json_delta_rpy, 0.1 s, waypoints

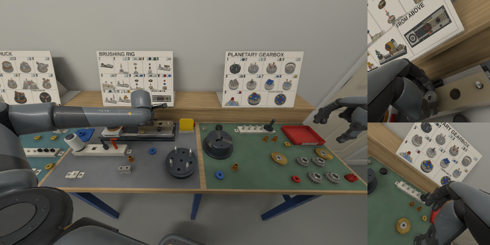R 500 -340 1144, 0 0 -100, 99 17 0, 62, tips 17 7 124, 27 86 125, 6 86 125, -13 40 67. L 580 326 956, 0 0 -100, -86 -52 0, 20, tips 17 -27 123, 25 -64 124, 6 -64 124, -13 -40 62. Base. Head 15 42. Camera 131 21 1404, 72 19 -67, 26 -97 0

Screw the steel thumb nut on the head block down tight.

{"right": {"position": {"x": 0.4, "y": 0.2, "z": 0.0}, "rotation": {"roll": -0.2, "pitch": 0.2, "yaw": -0.4}, "thumb": {"thumb_x": -0.1, "thumb_y": 0.2, "thumb_z": 0.0}, "index": {"index_x": 0.1, "index_y": 0.4, "index_z": 0.0}, "middle": {"middle_x": 0.0, "middle_y": 0.2, "middle_z": 0.0}, "ring": {"ring_x": 0.0, "ring_y": 0.0, "ring_z": 0.1}}, "left": {"position": {"x": 0.3, "y": 0.8, "z": -0.1}, "rotation": {"roll": -0.4, "pitch": -0.2, "yaw": -26.4}, "grip": 0.06, "thumb": {"thumb_x": 0.9, "thumb_y": -13.4, "thumb_z": -3.5}, "index": {"index_x": -1.0, "index_y": 8.1, "index_z": -2.1}, "middle": {"middle_x": 0.0, "middle_y": 5.0, "middle_z": -1.8}, "ring": {"ring_x": 0.0, "ring_y": 0.0, "ring_z": -2.7}}, "base": {"forward": 0.0, "left": 0.0, "turn_left": -0.1}, "head": {"pan": 0.2, "tilt": 0.0}}
